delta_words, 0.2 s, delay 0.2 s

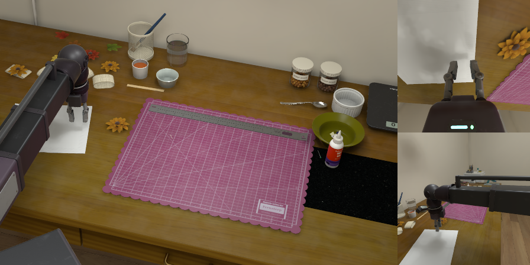R -264 1176 1387, 0 100 1, 100 0 3, 24. Camera 1967, 4 66 75, 100 -5 0

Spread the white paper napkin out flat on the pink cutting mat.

R down 16
